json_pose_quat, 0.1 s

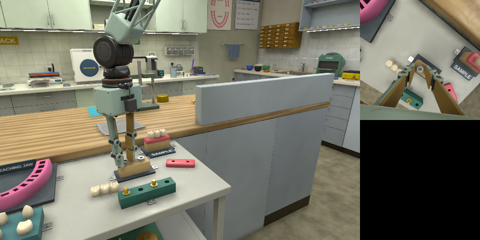R 647 532 69, 0 0 -100, 47 -88 0, 35. Camera -17 657 408, 85 -43 -31, -45 -89 -1
{"arm": {"position": [0.647, 0.532, 0.069], "rotation": [0.000, 0.970, 0.242, 0.000], "gripper": 0.035}}

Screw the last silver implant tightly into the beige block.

{"arm": {"rotation": [0.000, 0.971, 0.239, 0.000], "gripper": 0.000}}
